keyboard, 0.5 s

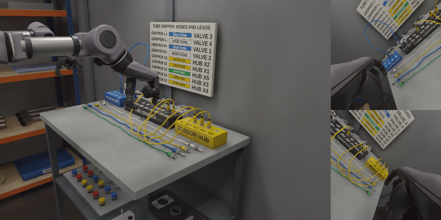R -56 241 755, 16 98 -13, 79 -5 61, 38, tips 15 10 115, 24 83 117, 5 44 74, -11 40 66, -27 38 59. L -439 240 1204, -10 98 17, -72 4 -69, 38, tips 15 -10 115, 24 -83 116, 5 -44 74, -11 -40 66, -27 -38 60. Base. Camera 1309, 0 32 95, 100 -1 0

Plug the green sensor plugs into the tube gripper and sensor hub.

R> d19 f45 s22 k15 e1 l11 z8 thumb 0 -3 4 index 0 4 5 L> a23 f46 w27 i13 q1 j13 z8 thumb 0 3 4 index 1 -5 5
